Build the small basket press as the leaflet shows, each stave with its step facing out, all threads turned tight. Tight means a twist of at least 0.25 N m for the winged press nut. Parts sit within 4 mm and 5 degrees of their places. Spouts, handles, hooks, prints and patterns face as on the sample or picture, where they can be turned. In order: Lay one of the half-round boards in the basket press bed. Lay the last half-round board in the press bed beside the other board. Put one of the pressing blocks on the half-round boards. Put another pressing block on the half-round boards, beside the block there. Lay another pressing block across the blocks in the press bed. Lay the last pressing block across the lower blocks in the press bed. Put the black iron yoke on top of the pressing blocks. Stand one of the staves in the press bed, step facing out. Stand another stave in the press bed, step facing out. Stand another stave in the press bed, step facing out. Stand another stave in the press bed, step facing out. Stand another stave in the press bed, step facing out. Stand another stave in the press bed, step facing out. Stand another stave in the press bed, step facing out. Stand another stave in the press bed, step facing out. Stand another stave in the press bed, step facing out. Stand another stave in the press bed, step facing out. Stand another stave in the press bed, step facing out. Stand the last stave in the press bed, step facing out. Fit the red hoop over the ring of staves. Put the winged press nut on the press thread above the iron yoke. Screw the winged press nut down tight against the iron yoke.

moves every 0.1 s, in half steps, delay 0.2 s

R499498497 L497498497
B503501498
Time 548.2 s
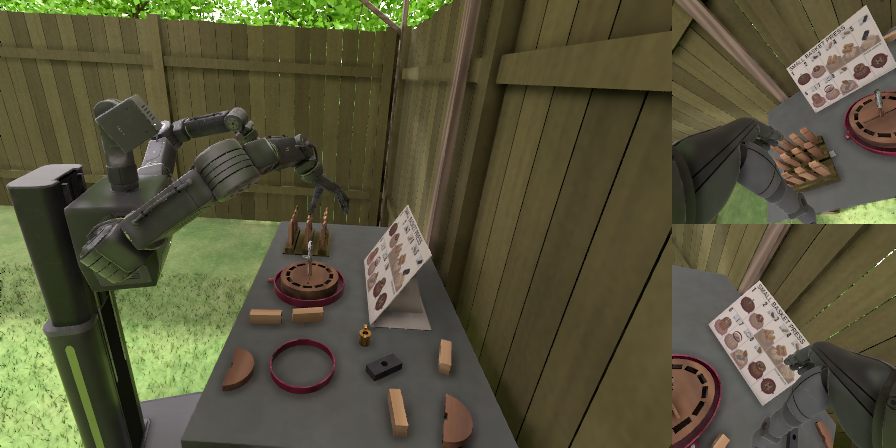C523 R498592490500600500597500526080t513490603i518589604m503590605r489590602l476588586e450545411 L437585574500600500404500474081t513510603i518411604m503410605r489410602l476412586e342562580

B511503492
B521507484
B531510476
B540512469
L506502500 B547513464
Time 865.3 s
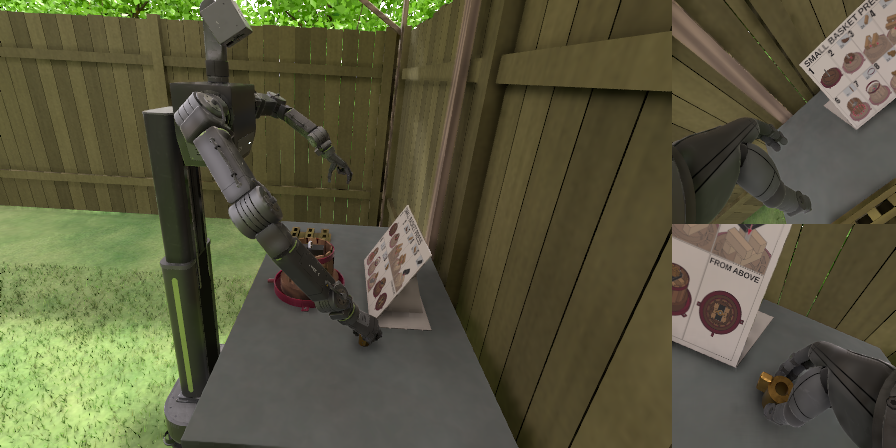C523 R530672450504594534599500486029t513515605i520556606m505558605r492534555l482533550e457575434 L508604613500600500400500503067t513501604i520421605m505422605r492466555l482467550e430534660

R488462514500496500500t500510498i499497499m500496499
R476438533500490500500t500509498i500496499m500495498r500500498l501500498
R463422554501486498500t501509498i499495499m500493498r500500498l500500498
R451412573501482498500t501511497i499494498m500492497r500500498e463456442
R445408584501478498500t501513497r500500498l500500498e470454451
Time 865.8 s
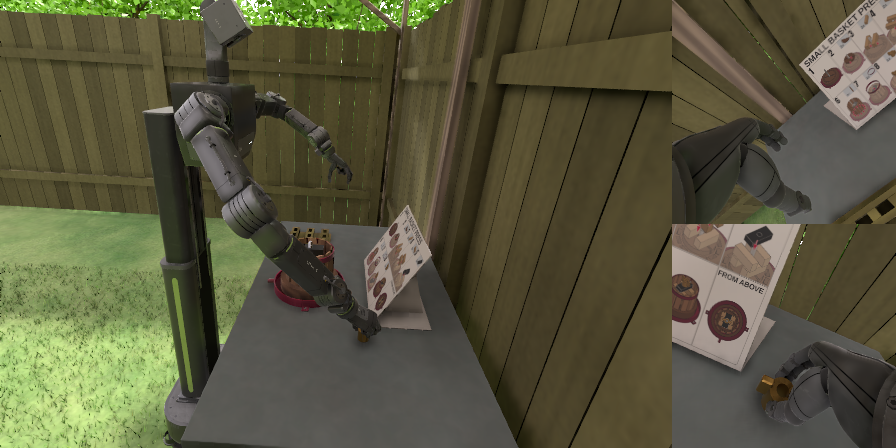C523 R528667453503594534599500488026t513519604i520556605m505559606r492534553l483533548e454572429 L508605613500600500400500503067t513501604i520421605m505422605r492466555l482467550e430534660

R441410588502476501500m500492497r500500498e481454460
R440414590502476501500r500500498l500501498e487458469
R442416591502476501500r500500498
R440416590502476501500t502514497r500500498l500501498
R440416590502476501500
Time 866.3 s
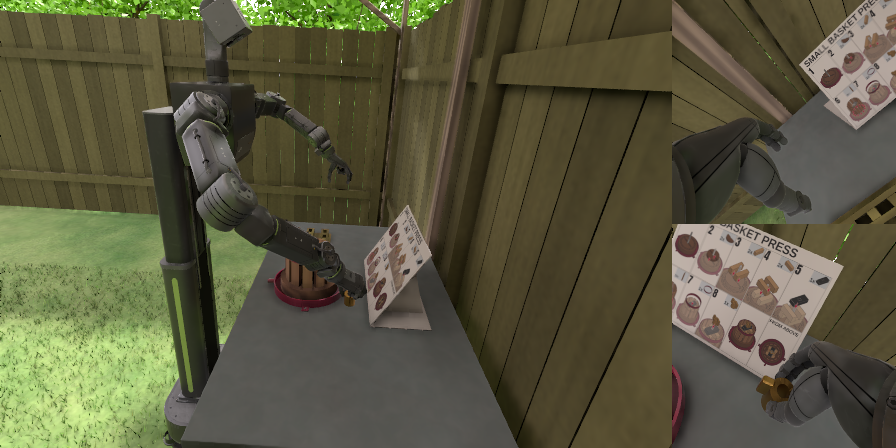C523 R517648470499594533600500504025t512519604i519555605m505558605r492534550l482533546e446563418 L508604613500600500400500503067t513501604i520421605m505422605r492466555l482467550e430534660

R439418592502476501500
R436424595502474501500r499501499l500501499
R435432599502472501500
R432446604502472501500
R431456608500472500500e537514526
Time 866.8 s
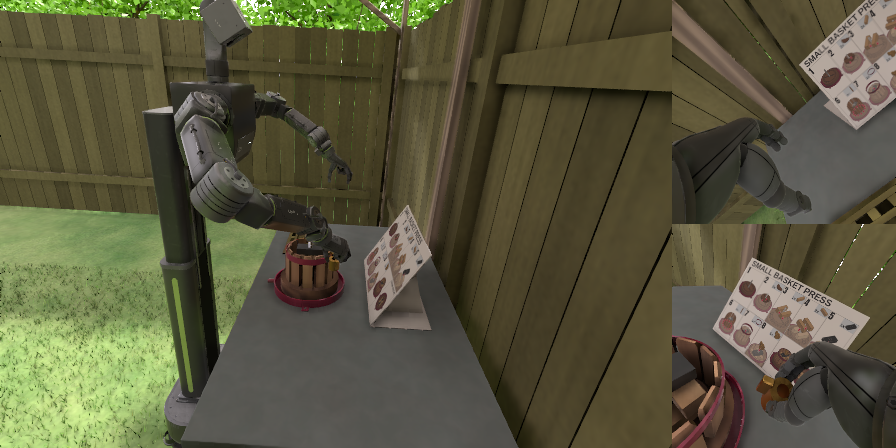C523 R504630490493594533598499521025t513519604i520555605m505558605r492534548l482534544e446557414 L508604613500600500400500503067t513501604i520421605m505422605r492466555l482467550e430534660

R432470606500472500500t501513497r500501499e542522534
R435482597502474501500e542526540
R448496576502480501500
R463506554502486501500
R477506530
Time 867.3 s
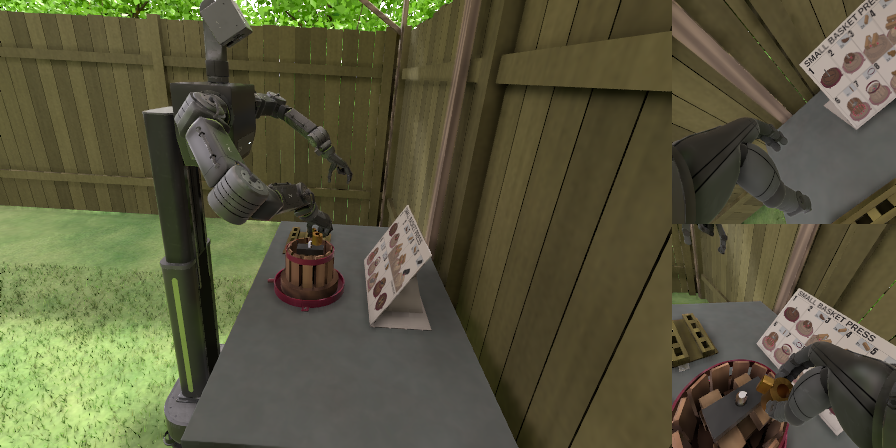C523 R489622513486594531591500541025t513519604i520555605m505558605r491535547l482535543e453560420 L508604613500600500400500503067t513501604i520421605m505422605r492466555l482467550e430534660

R489504511500496500500
hold
hold
hold
hold
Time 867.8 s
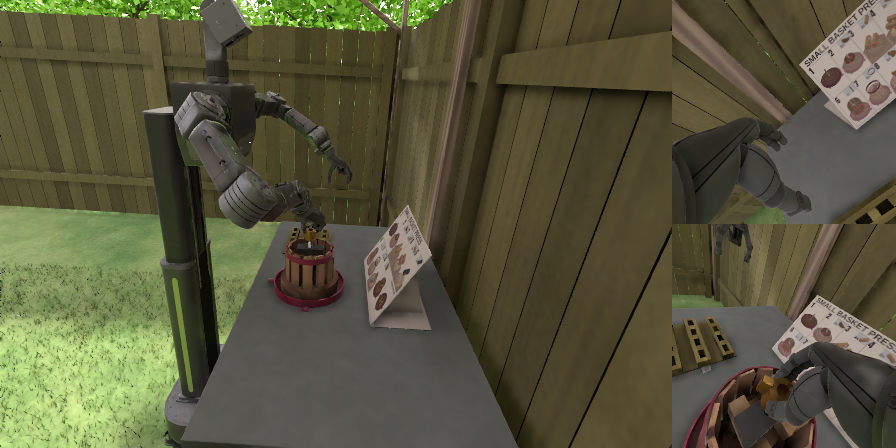C523 R484623521484594530588500547025t513519604i520555605m505558605r491535547l482535543e455564424 L508604613500600500400500503067t513501604i520421605m505422605r492466555l482467550e430534660

hold
R497498497
hold
hold
R499496497
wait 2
R498500499498502499500
R497502501494504498500
R497504503492508499500
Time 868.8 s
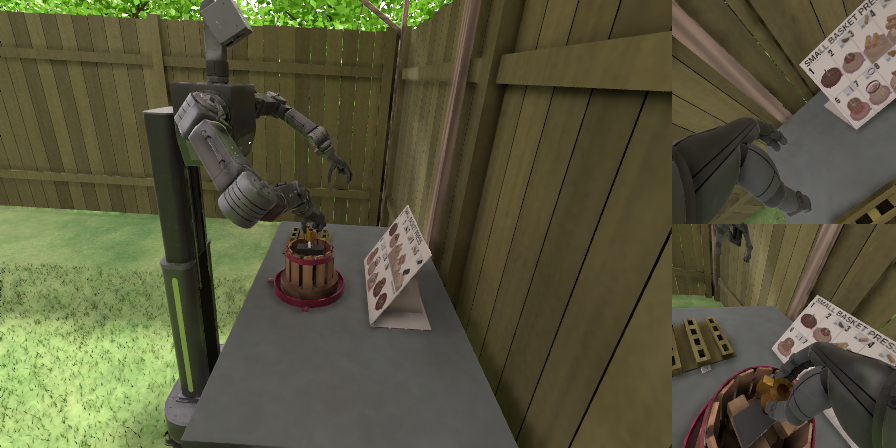C523 R484623520484594530588500547025t513519604i520555605m505558605r491535547l482535543e455564424 L508604613500600500400500503067t513501604i520421605m505422605r492466555l482467550e430534660

R497504503490510498500
R499504504492508499500
R497502503494506498500
Ri500496499m499491496r500501500
R498498499498500499500
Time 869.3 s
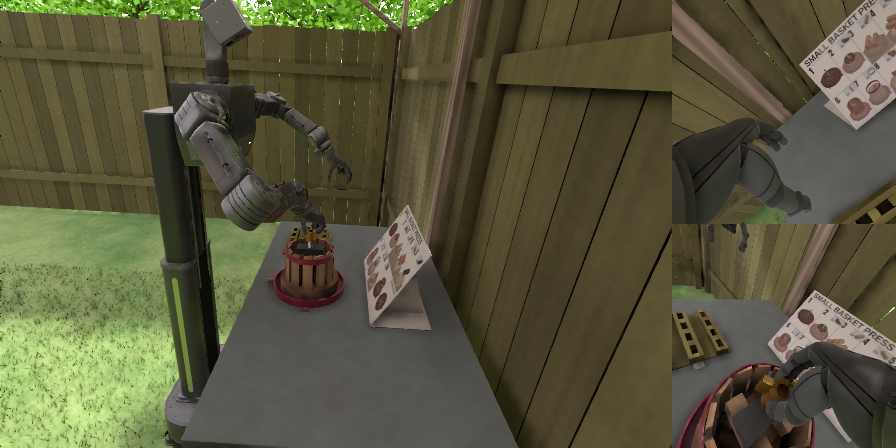C523 R484624521487596525591501542025t513519604i520555605m505558605r491535547l482535543e456566426 L508605613500600500400500503067t513501604i520421605m505422605r492466555l482467550e430534660

hold
hold
hold
R496500499499504497500
R496504500497506497500
R496506500495506496500
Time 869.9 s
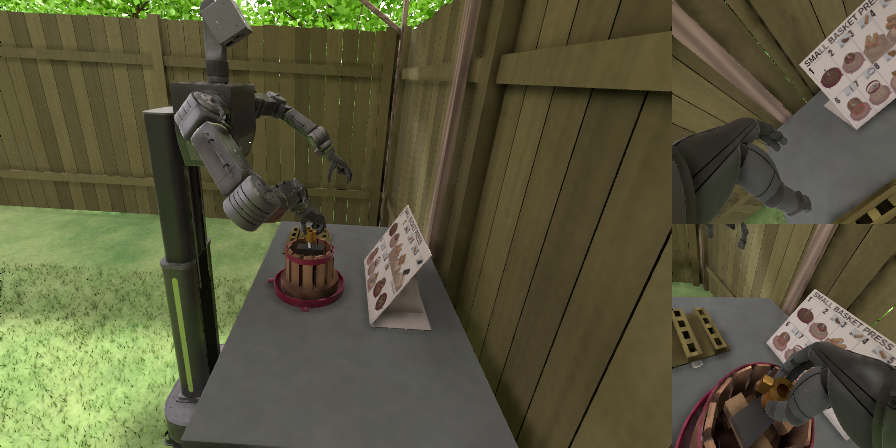C523 R484625521487596524591502542025t513519604i520555605m504557605r491536547l482535543e457567427 L508605613500600500400500503067t513501604i520421605m505422605r492466555l482467550e430534660

R496508500
R496510499
R496510499
hold
hold
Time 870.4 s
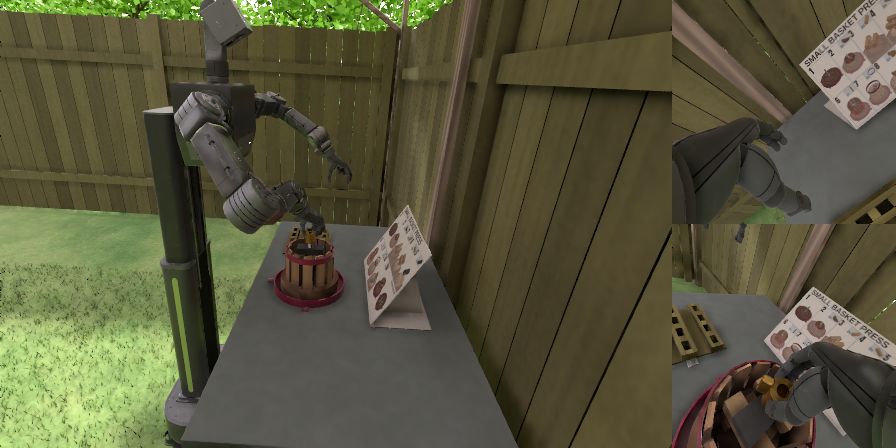C523 R484627521490597522592501539024t513519604i520555605m504558605r491536547l482535543e456569428 L508605613500600500400500503067t513501604i520421605m505422605r492466555l482467550e430534660

hold
R497504497500534500500
R497504497500564500500e485550533
R497504497500560500500
R497502497500534500500
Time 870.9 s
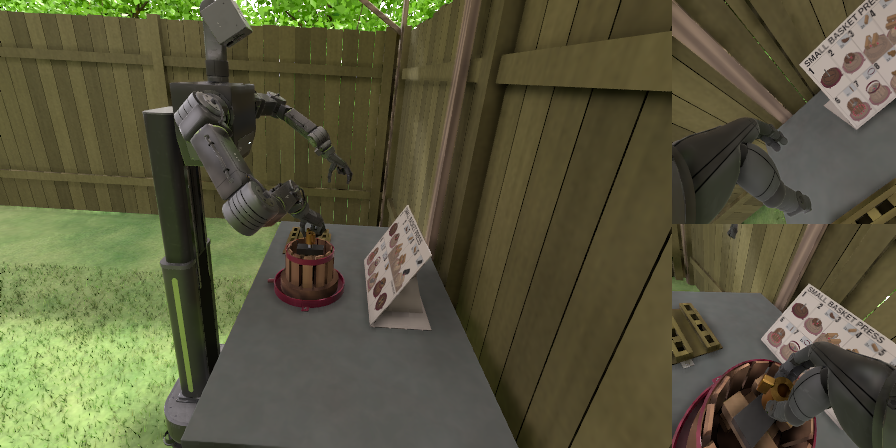C523 R484627521492597523596501529024t513519604i520555605m504558604r491536547l482535543e455570429 L508605613500600500400500503067t513501604i520421605m505422605r492466555l482467550e430534660

hold
hold
Rt500513497m500492497
R496504499t500510498i499497499m500494498
Rt500503500i500499500m500498500
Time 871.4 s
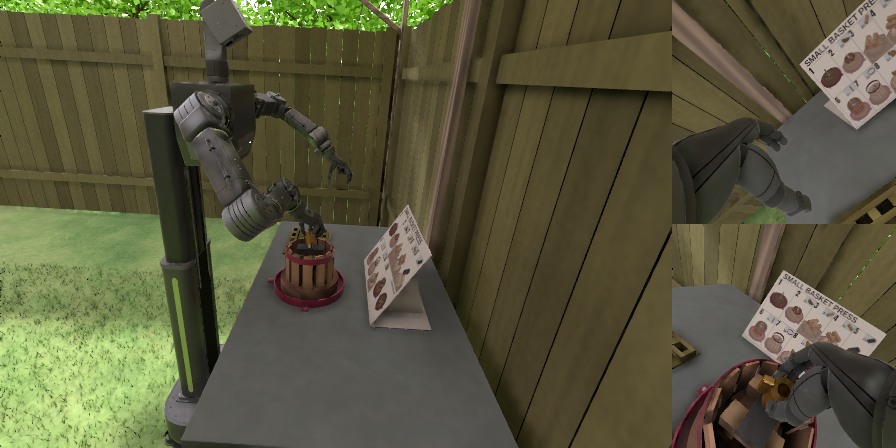C523 R484627521497597524600501509024t513519604i520555605m505558604r491536547l482535543e454576433 L508605613500600500400500503067t513501604i520421605m505422605r492466555l482467550e430534660

Rt500499500i500501500m500501500
R497502497t500499500i500501500m500501500
R497498497t500498500i500502500m500502500
R499488497t500498500i500503500m500502500
R498478499t500498500
R498464499500498500500t500493500i500510500m500507500r500500501l500500501
R498458499498492499500t500491500i500513500m500510500r500500503l500498504
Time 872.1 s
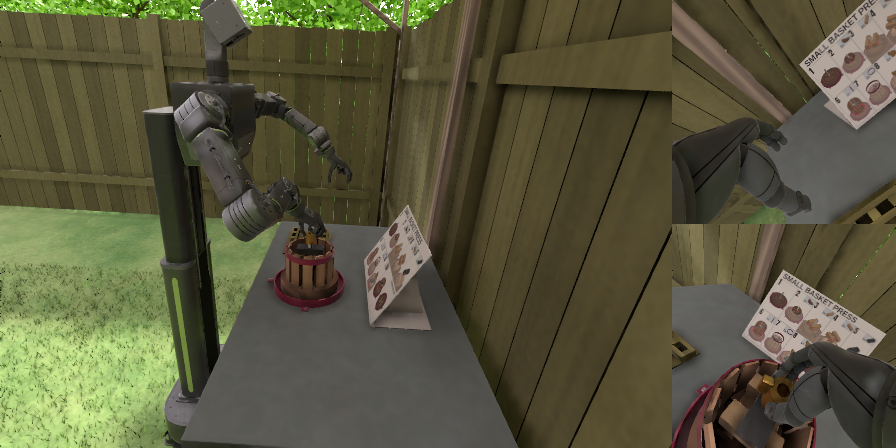C523 R484626521497597524600501509030t513517604i520558605m505561605r491536547l482535543e454576433 L508605613500600500400500503067t513501604i520421605m505422605r492466555l482467550e430534660

R498462499496472499500r500499504l500499503
R499472497494452498500m501505500r500498506l501498504
R501480498493434497500l501499503e525438471
R501486498491424496500t500499500r500500503l501499503e529432475
R501488498491420494500m500501500r500500502e532430480
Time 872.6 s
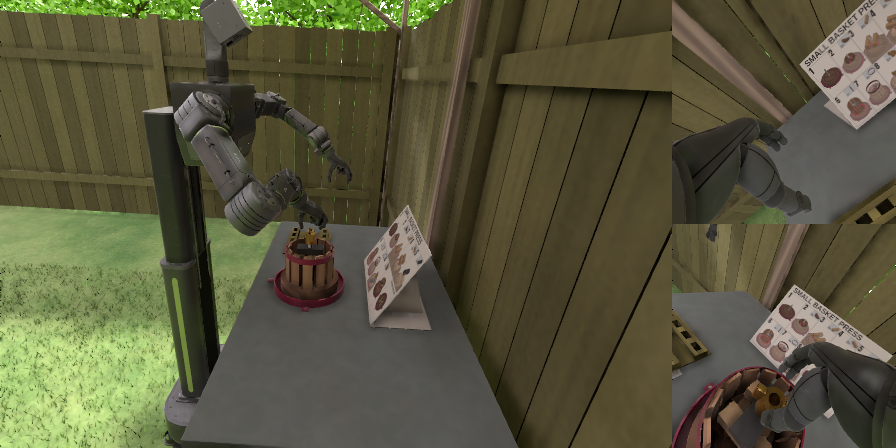C523 R484619521493598520596501528050t513508604i520571605m505571605r492535552l482533547e456571430 L508605613500600500400500503067t513501604i520421605m505422605r492466555l482467550e430534660

R501492498491418494500
R498492499494418493500l500500501
R498494499495418491500r500499501
R498496499496418490500
R498496499496418490500
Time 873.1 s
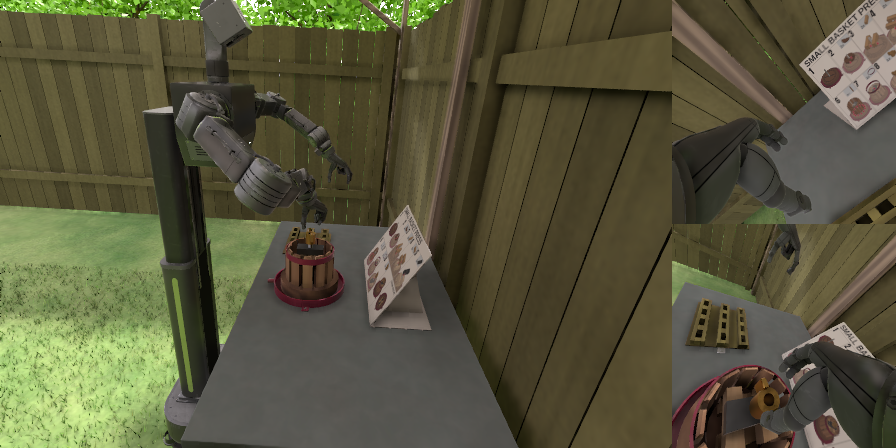C523 R484617521489599508562501578052t513507604i520571605m505572605r492534555l482533550e463557427 L508604613500600500400500503067t513501604i520421605m505422605r492466555l482467550e430534660

R498496499497418490500
R499496497499420491500
R501498498500422489500
R499498497502428490500
R496498499501438492500
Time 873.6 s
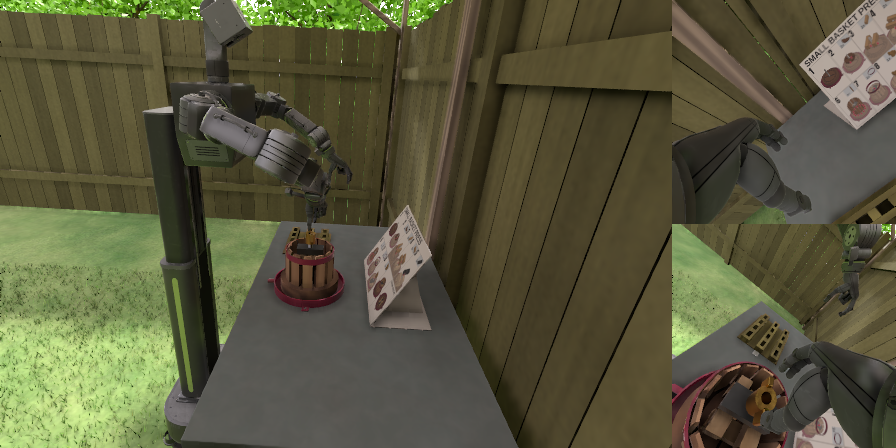C523 R484617521494600500504500600052t513507604i520571605m505572605r492534556l482533550e473542431 L508605613500600500400500503067t513501604i520421605m505422605r492466555l482467550e430534660

R496498499502452494500
R496498499501472496500
hold
hold
R496500499500498500500
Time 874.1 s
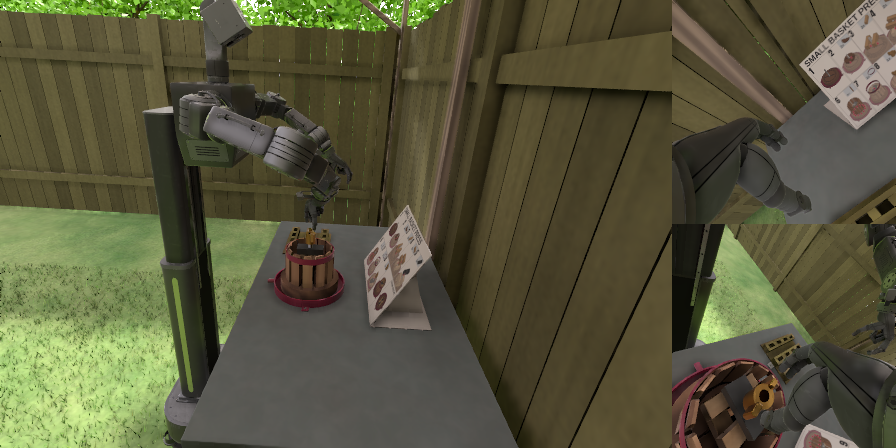C523 R485616521500600500467500594052t513507604i520571605m505572605r492534556l482533550e476540435 L508604613500600500400500503067t513501604i520421605m505422605r492466555l482467550e430534660

hold
hold
hold
Rt514507501i500509500m500504501r500500501
Rt535525496i501522496m500518501r500499512l500500504
Rt546545482i501536487m499536496r497520539l497507525
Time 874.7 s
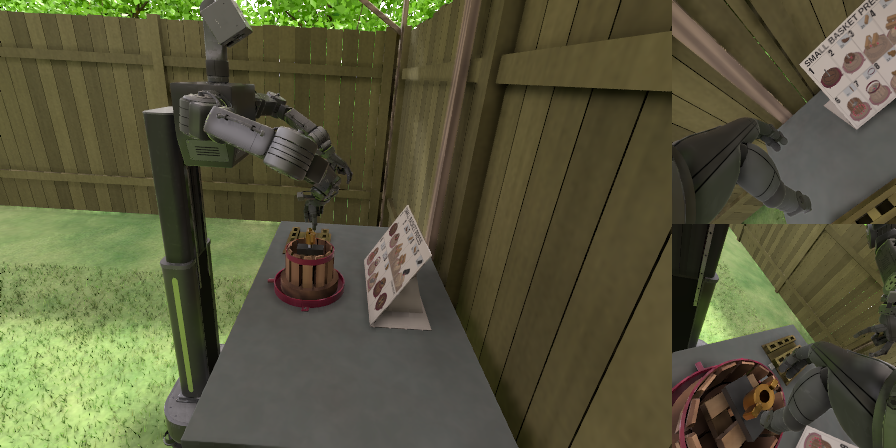C523 R485617521500600500466500594052t513507604i520571605m505572605r492534556l482533550e476541436 L508605613500600500400500503067t513501604i520421605m505422605r492466555l482467550e430534660

Rt533560467i501535482m499544488r494563541l489535537
Rt501561460i501527481m498535484r494588513l482563522
Rt487542471i501514489m499519488l485563499
Rt488521485i500504496m499509492r500527488l493536490
Rt496504497i497495505m500499501r500504497l499513490
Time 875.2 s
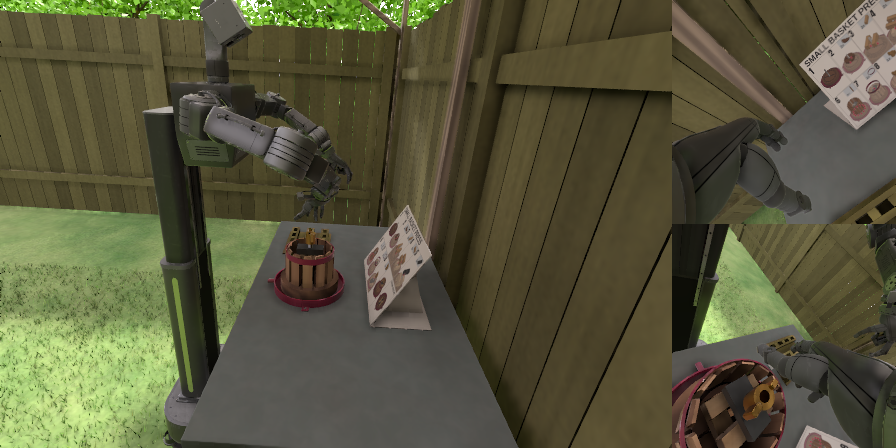C523 R484617521500600500466500594036t562566577i522612589m504617597r486586602l472561588e476541436 L508604613500600500400500503067t513501604i520421605m505422605r492466555l482467550e430534660

Rt499488508i493469520m499468515r500483510l501497502
Rt491475512i492442522m500427504r503442509l506468511
Rt481465508i495433514m501420475r506421481l513439496
Rt472464497i499448502m502444458r505436460l514441474
Rt478473494i501474497r503471459l506464467
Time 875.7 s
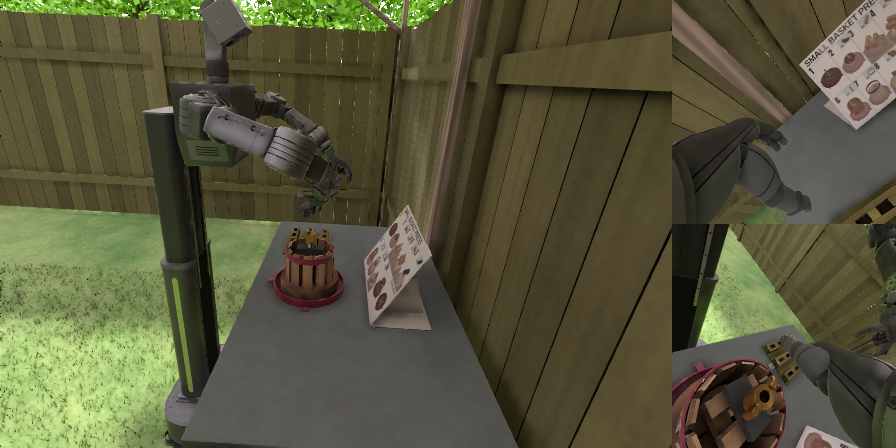C523 R484617521500600500466500594003t547576571i516592602m503592605r486597598l467591581e476541436 L508604613500600500400500503067t513501604i520421605m505422605r492466555l482467550e430534660

Rt487484495m501496486l503489476
Ri500497499m500499496r500500493l503500490
R496500499t498497500l502500495
R487504501t498498499m500500499
R474512505i500499500l501500499e504500506
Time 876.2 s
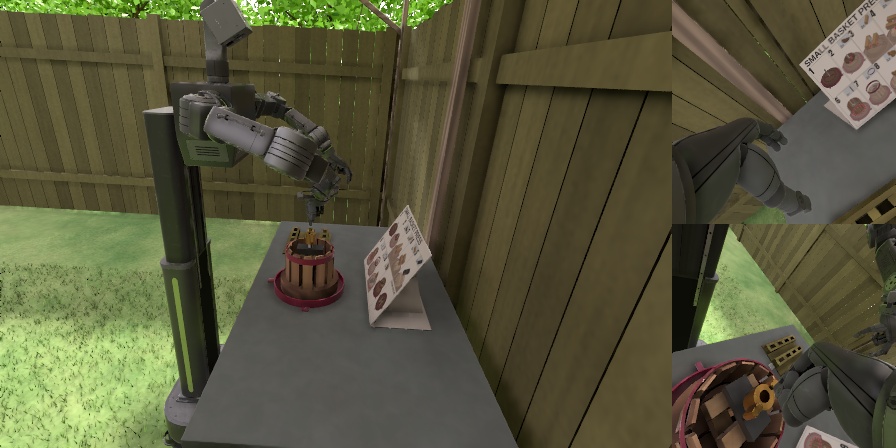C523 R485617521500600500466500594000t519539568i514542605m505536563r491533557l480532553e476541436 L508604613500600500400500503067t513501604i520421605m505422605r492466555l482467550e430534660

R467524508i500499500e506506511
R466532510e507512514
R477536510e507520516
R489536511e508520518
R502524512e508516518
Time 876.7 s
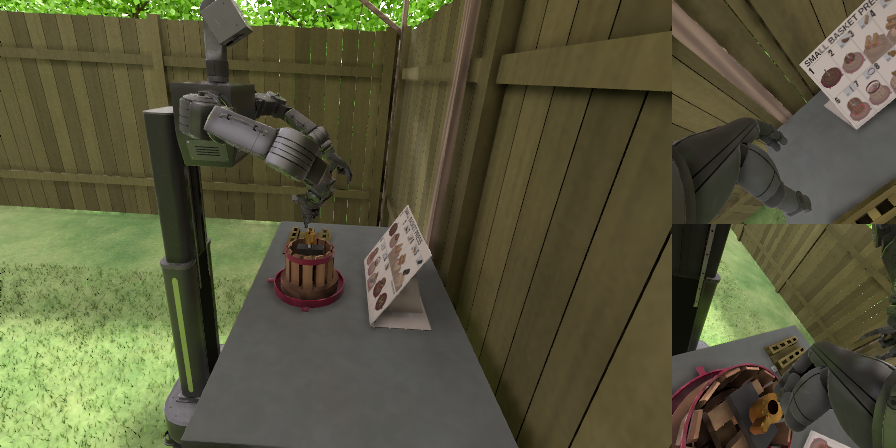C523 R480620522500600500466500594000t518537567i514540605m505536562r491534556l481532550e477542437 L508605613500600500400500503067t513501604i520421605m505422605r492466555l482467550e430534660

R507512514
R517502517
R527500519
R539500511
R548500500i500501500
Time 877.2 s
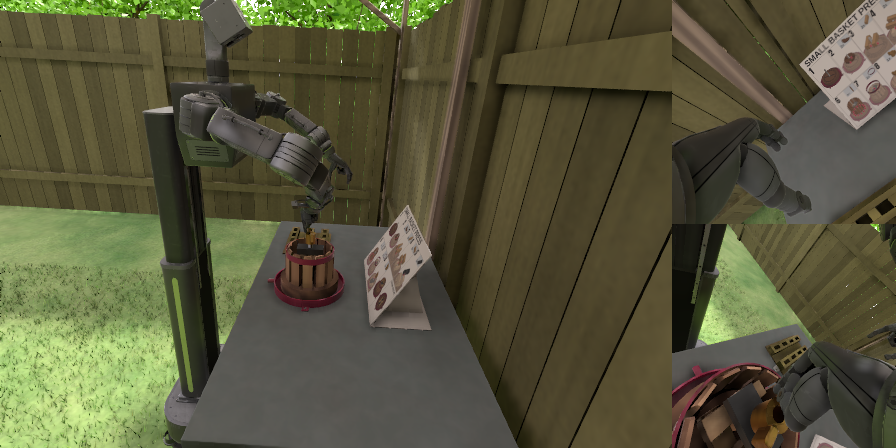C523 R480625525500600500466500594000t518537567i514540605m505536562r491534556l481532550e479545441 L508605613500600500400500503067t513501604i520421605m505422605r492466555l482467550e430534660

R549500481
R542500465
R524500451
R505502444
R485500447e477490461
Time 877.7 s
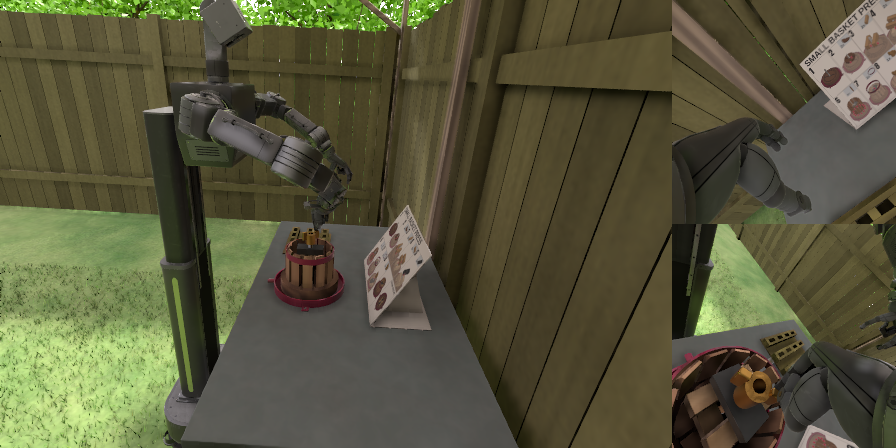C523 R490625525500600500466500594000t518537567i515540604m505536562r491534556l481532550e479547442 L508605613500600499400500503067t513501604i520421605m505422605r492466555l482467550e430534660

R467500454
R454500471
R445502487500500500500
R444502506
R450502523
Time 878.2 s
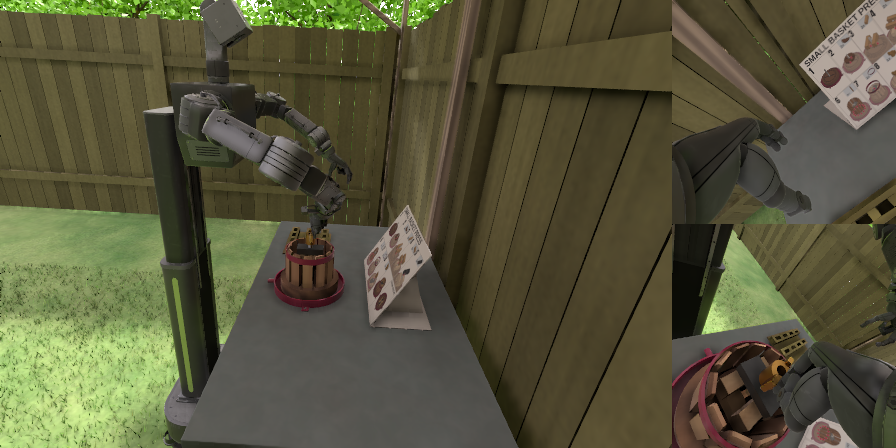C523 R487626515500600500466500594000t518537567i515539604m505536562r491534556l481532550e474546433 L508605613500600500400500503067t513501604i520421605m505422605r492466555l482467550e430534660

R464500542i499502501
R482500551e530500542
R502500555i499504501
R521502549i499505501
R538502535i499506502
